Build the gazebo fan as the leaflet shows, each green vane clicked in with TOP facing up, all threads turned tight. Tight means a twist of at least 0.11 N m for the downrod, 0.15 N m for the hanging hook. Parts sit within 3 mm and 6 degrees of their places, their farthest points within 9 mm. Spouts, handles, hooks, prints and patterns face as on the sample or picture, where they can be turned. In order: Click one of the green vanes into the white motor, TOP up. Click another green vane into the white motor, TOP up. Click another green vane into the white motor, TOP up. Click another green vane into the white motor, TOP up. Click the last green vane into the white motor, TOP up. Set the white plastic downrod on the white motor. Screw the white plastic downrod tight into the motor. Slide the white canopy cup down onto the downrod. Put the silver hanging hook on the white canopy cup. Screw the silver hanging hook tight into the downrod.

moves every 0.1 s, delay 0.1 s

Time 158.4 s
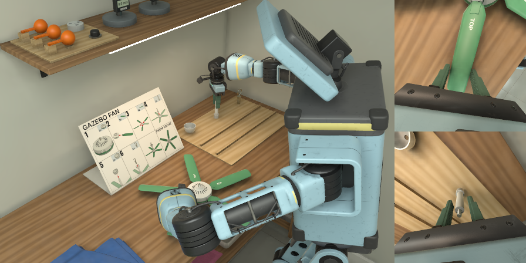C535 R525755678500600499475501597034e582684630 L485769493499594535592515462048e503680409

hold
R500500500500500500466
R500500500
hold
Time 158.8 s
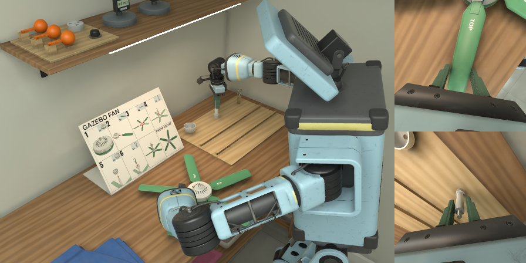C535 R525755678500600500475501597017e582684630 L485769493499594534592515462048e503680409

hold
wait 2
R500491500
R500481499
R499469493500497500500
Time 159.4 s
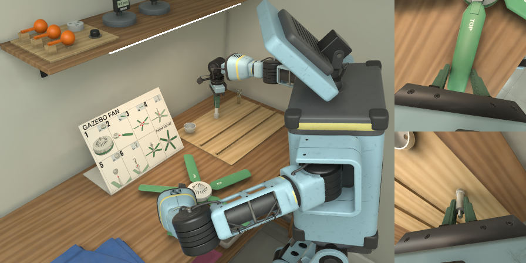C535 R525753678500600500475500597017e584682631 L485769493499594534592514462048e503680409

R500465483500493500500
R499474469500488500500
R499487456499484500500
R499496449499481500500
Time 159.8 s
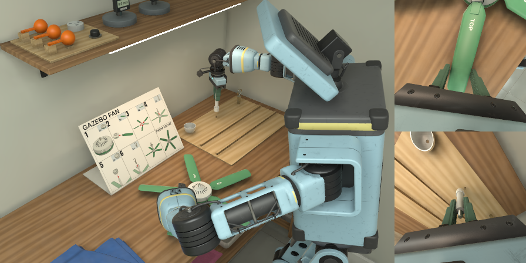C535 R524741669500600500462500593017e595678636 L485769493499594534592515463048e503680409

R499497449499480500500
R500497449499480500500
R499497449499481500500e507496502
R499497449499481500500
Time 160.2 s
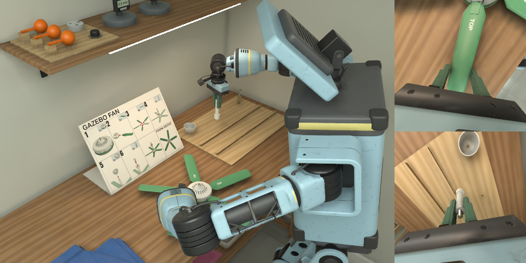C535 R524739647500600500437500578017e601677638 L485769493499594534592515462048e503680409

R498497449499480500500
R498498448499480499500
R496497448500481499500
R494497448500481500500
